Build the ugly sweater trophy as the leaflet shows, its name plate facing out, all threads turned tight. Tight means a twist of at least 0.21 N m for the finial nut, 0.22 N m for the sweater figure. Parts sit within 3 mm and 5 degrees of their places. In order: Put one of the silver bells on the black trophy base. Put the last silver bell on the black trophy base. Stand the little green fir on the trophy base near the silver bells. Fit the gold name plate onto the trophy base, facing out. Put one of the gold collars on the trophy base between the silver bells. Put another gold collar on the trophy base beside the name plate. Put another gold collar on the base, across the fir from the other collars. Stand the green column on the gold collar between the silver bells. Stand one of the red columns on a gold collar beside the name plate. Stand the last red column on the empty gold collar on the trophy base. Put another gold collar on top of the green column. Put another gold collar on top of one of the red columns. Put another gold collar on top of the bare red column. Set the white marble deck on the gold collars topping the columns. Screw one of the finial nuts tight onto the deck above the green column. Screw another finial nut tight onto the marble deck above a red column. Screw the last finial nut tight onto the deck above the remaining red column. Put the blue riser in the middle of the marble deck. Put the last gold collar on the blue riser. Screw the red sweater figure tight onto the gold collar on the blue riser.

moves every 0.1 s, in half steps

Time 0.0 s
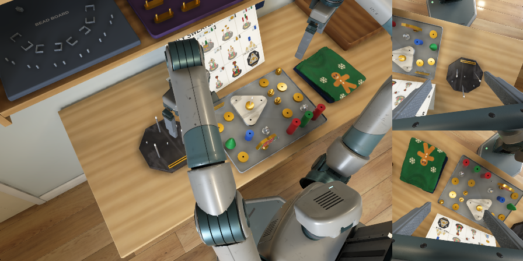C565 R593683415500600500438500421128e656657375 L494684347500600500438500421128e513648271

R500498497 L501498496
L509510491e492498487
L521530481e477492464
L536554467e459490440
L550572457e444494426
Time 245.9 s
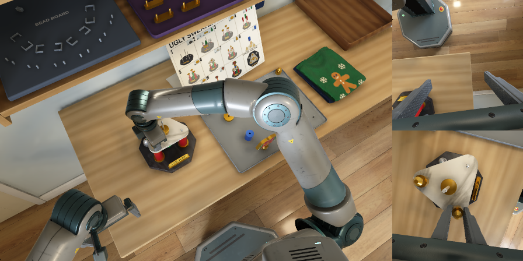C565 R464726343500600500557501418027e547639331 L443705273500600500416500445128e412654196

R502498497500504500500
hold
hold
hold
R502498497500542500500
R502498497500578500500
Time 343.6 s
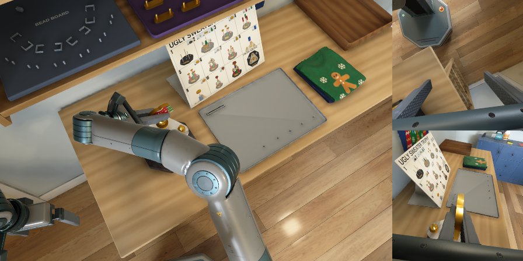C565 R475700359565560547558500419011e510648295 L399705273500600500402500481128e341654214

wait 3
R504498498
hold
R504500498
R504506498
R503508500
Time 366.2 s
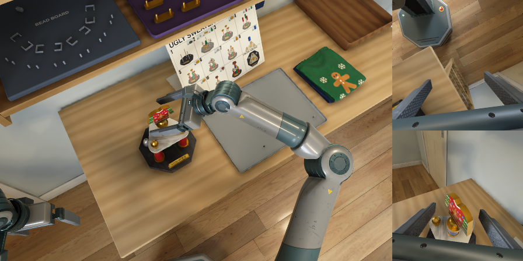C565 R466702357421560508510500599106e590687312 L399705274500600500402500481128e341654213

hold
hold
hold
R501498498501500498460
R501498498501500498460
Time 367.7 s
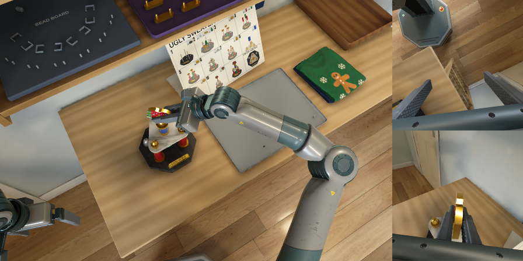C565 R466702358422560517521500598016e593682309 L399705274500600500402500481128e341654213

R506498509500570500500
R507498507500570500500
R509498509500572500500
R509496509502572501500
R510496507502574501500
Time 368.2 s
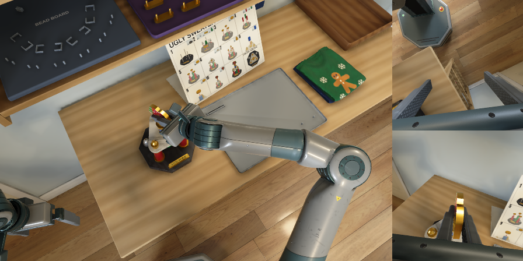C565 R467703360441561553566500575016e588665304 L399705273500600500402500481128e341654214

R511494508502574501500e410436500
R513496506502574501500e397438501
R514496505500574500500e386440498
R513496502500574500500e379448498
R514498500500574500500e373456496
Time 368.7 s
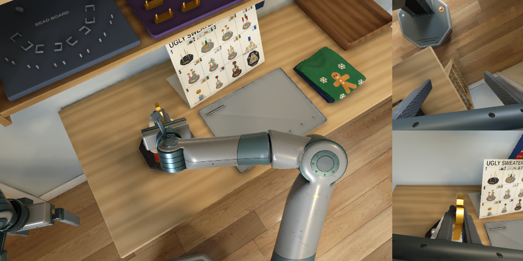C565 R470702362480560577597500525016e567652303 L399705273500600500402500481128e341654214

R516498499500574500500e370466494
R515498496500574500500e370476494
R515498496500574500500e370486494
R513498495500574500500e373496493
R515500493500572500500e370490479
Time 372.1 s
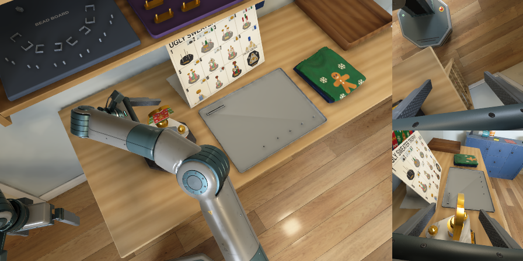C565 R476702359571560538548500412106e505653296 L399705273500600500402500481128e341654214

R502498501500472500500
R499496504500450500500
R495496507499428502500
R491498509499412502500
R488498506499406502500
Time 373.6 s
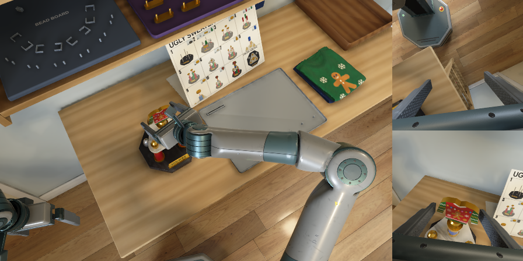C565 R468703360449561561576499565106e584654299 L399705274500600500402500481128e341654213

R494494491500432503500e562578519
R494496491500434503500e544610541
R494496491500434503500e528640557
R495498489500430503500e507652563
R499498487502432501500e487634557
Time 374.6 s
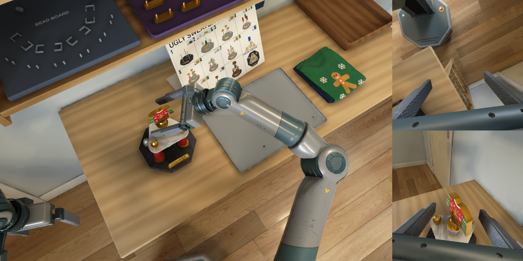C565 R466702357420560505506500600106e590689312 L399705273500600500402500481128e341654213

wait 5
R500498497
hold
hold
R501498498500500500460
R501498498500500500460
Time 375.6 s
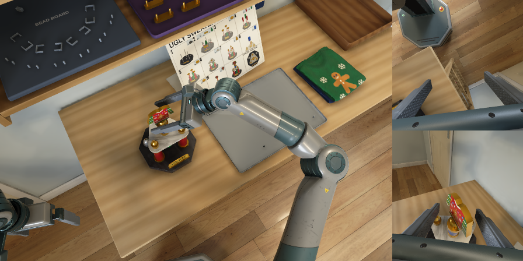C565 R466702357420560505506500600072e589689313 L399705274500600500402500481128e341654213

R501498498500500500460
R501498498500500500460
R501498496500500500469
hold
hold
hold
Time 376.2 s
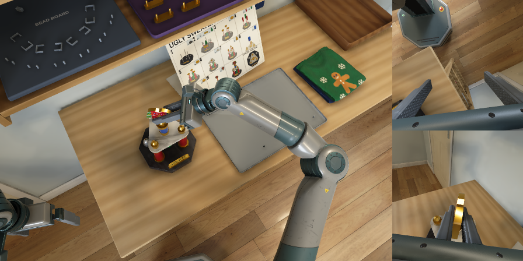C565 R466702357420560505506500600017e589689313 L399705273500600500402500481128e341654213

R500498500500506500500
R502498501500518500500
R502498504500536500500
R504498508500552500500
R504496508500564500500
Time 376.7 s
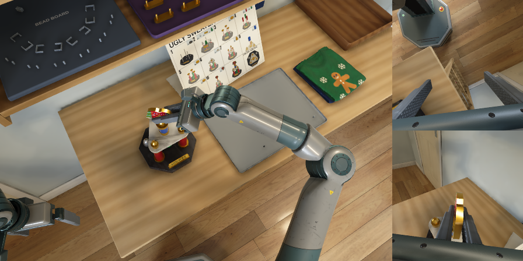C565 R466703357422560515519500598017e592685310 L399705274500600500402500481128e341654213

R506496509500568500500
R507498507500570500500
R509498509500570500497
R509498509502572501500
R509496509502574501500
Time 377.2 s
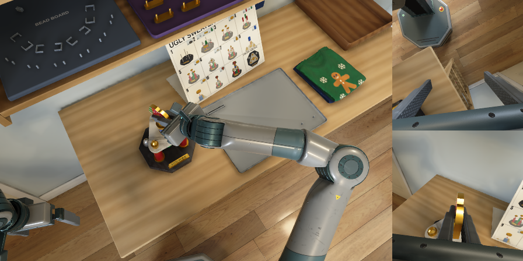C565 R467703360442561554568500574014e589669305 L399705273500600500402500481128e341654214

R510496507502574501500e416436502
R513496506500574503500e401438501
R514496505500574503500e390440500
R515496503500574500503
R516496502500574500500
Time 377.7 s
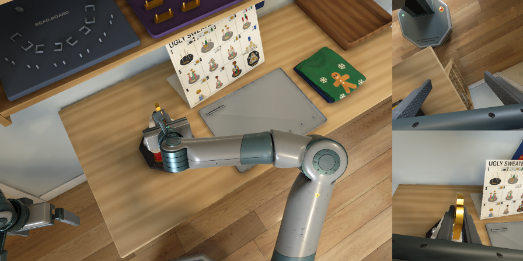C565 R470703361477560577596500528017e570656305 L399705273500600500402500481128e341654214

R514498500500574500500
R514498498500574500497
R515498496500574500500e369480491
R515500493500572500500e372486488
R515500493500572500500e369476471
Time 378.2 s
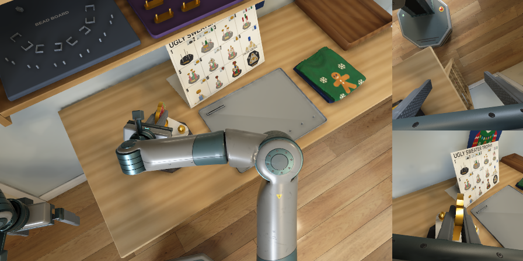C565 R472702362516560578598500480014e543649304 L399706274500600500402500481128e341654214

R514500490500572500500e364470458
R514498490500574500500e363474452
R512496489500574500503e366494457
R511496488500572500500e375522476
R510496490500566500500
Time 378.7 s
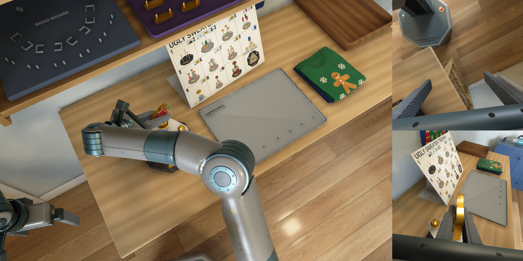C565 R475702360558560555569500428017e516646295 L399705273500600500402500481128e341654214

R507498490500554500500
R506500492500538500500
R505500493501522498500
hold
hold
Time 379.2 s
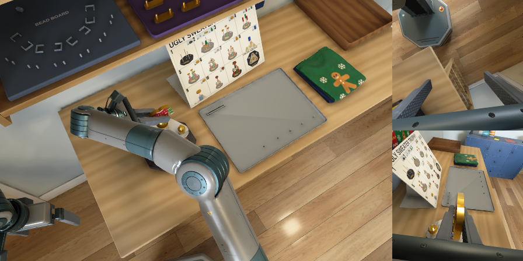C565 R475702359571560538547500412017e504653295 L399705273500600500402500481128e341654214

hold
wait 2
R504498498
R506498499
hold
hold
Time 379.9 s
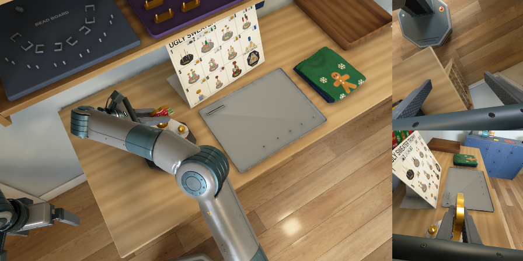C565 R476703359571560538547500412017e504653296 L399705273500600500402500481128e341654214

hold
hold
R503498500502500501540
R503498500502500501540
R504498498499500502540
R502498497499500502540
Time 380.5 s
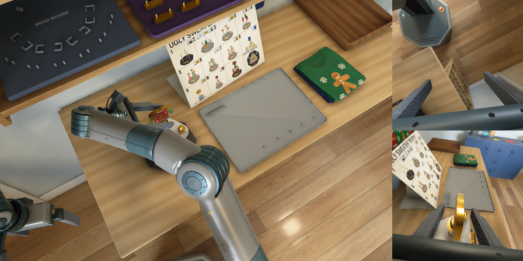C565 R476702359571560538547500412080e504653296 L399705273500600500402500481128e341654214

R502498497500500500540
R502498497500500500512
hold
hold
R503498500500492500500
R500498503500478500500
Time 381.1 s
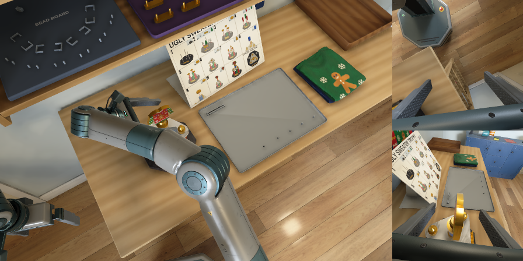C565 R476702359570560538548500412106e505652296 L399705273500600500402500481128e341654214

R498498506500456500500
R497498508502434501500
R493498507500416500500
R490498507499406502500
R487498505499404502500
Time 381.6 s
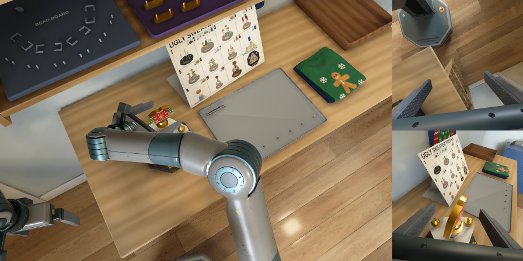C565 R474702361545559567583500444106e524642295 L399705273500600500402500481128e341654214

R485498504499404502500
R484498498499404502500e663500512
R485498497499404502500e669518514
R485498494499404502500e672538513
R486500495500402500500e671558515
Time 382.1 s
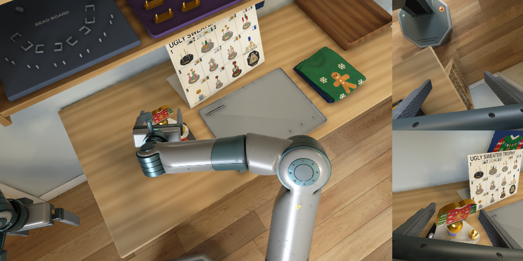C565 R470702361490560579599500512106e559642297 L399705273500600500402500481128e341654214

R487498494500406500500
R489498492500410500500e635570510
R490500490499416502500e608562503
R491498491499424502500
R493496493499430502500
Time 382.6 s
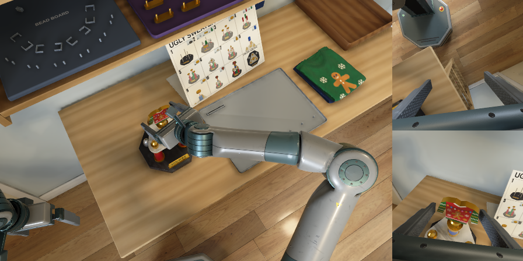C565 R468703360444561557571499570106e587654298 L399705273500600500402500481128e341654213

R494494491500434503500e551602536
R494496491500432503500e538634554
R497498490500432503500e515654565
R498498489500432503500e493642561
R500498486502438501500e477610550
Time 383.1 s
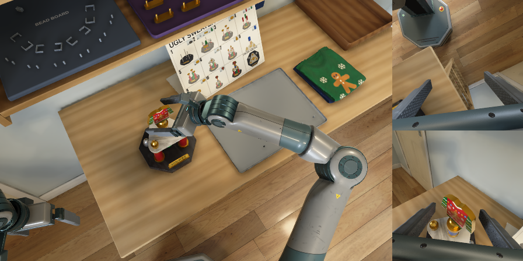C565 R466702358425561527534501594106e593680308 L399705274500600500402500481128e341654213

R500498486502448501500
R500498490502466501500
hold
hold
hold
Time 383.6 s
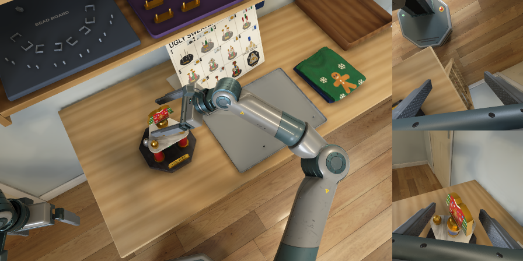C565 R466702357420560505506500600106e590689312 L399705274500600500402500481128e341654213

hold
R501498498
hold
R500498497
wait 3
R501498498500500500460
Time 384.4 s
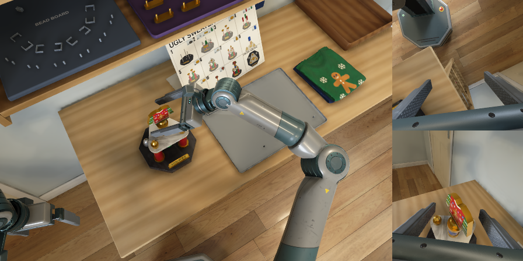C565 R466702357420560505506500600106e590689312 L399705273500600500402500481128e341654213

R501498498500500500460
R501498498500500500460
R501498498500500500460
R501498498500500500460
R500498497500500500485
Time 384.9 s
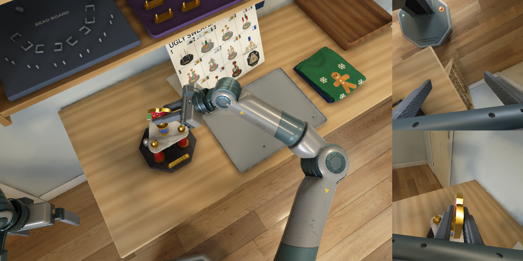C565 R466702357420560505506500600016e589689312 L399705274500600500402500481128e341654213

R500498497
hold
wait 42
R501498498500504500500
R503498500500516500500
R503498502500530500500
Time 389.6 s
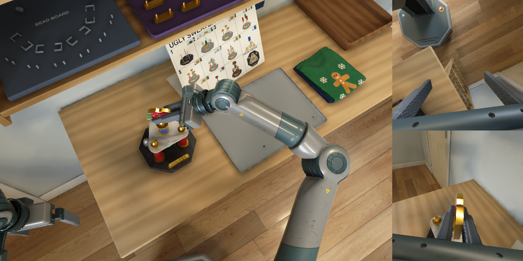C565 R466702357420560507509500600016e590688312 L399705274500600500402500481128e341654213

R504498505500548500500
R504496508502560501500
R506496509502566501500
R506498509500568500500
R507498507500570500500
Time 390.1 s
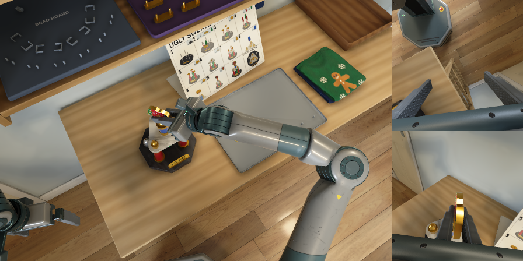C565 R467703359432560542553500585016e593675306 L399705273500600500402500481128e341654213

R509498509500572500500
R509496509500574500500
R511496508500574503500
R511496508502574501500e403438502
R513496506500574500500e391438502
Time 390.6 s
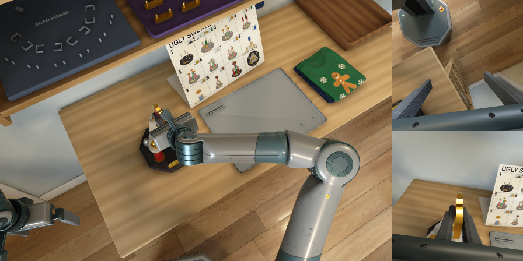C565 R469703361463560571589500546016e581661305 L399705273500600500402500481128e341654214

R512496504500574500500e381440499
R514498500500574500500
R516498499500574500500
R516498499500574500500
R515498496500574500500
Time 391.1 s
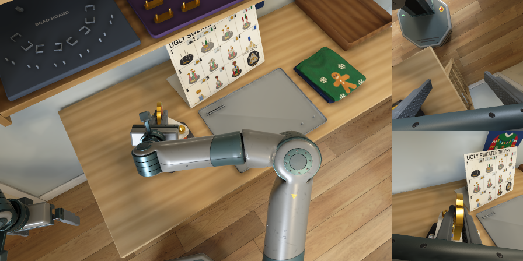C565 R471702362500560580600500499016e555650304 L399705273500600500402500481128e341654214

R515498496500574500500
R515500493500574500500e371490485
R513500492500574500500e367480467
R512500489500574500500e363476455
R512498489500572500500e364482450
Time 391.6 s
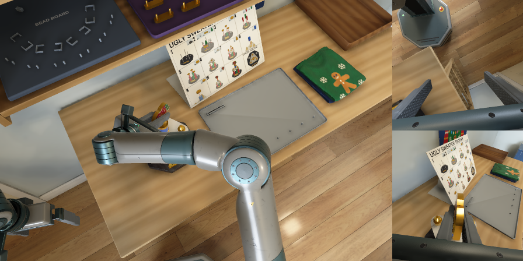C565 R474703361545560566582500443016e528646299 L399705273500600500402500481128e341654214

R511496488500572500500e370506462
R511496488500570500500e383532481
R508498489500558500500
R506500492500544500500
R505500493500526500500
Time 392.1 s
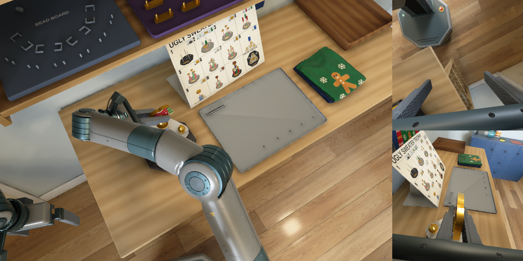C565 R475703359569560540550500414016e506650295 L399706274500600500402500481128e341653214

hold
hold
hold
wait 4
R506498499
hold
